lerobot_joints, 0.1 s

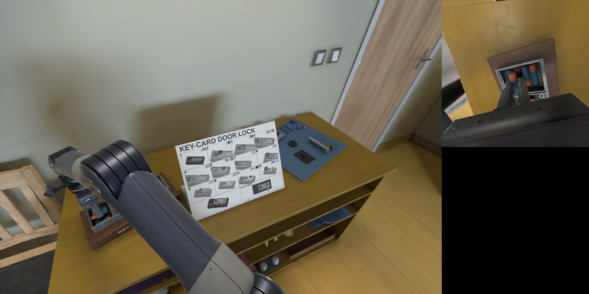R joints -22 62 47 3 80 -73, 595 233 94, -16 -2 -99, 98 9 -16, 13. Torso joints 478. Base. Camera 13 107 734, 64 -43 -64, -55 -83 0
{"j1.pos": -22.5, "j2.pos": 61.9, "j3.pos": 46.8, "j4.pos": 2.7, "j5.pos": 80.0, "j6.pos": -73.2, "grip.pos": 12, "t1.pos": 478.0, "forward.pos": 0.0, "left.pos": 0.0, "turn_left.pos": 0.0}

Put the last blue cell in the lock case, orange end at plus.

{"j1.pos": -22.4, "j2.pos": 61.8, "j3.pos": 47.0, "j4.pos": 2.6, "j5.pos": 79.9, "j6.pos": -73.3, "grip.pos": 6, "t1.pos": 478.0, "forward.pos": 0.0, "left.pos": -0.1, "turn_left.pos": 0.0}
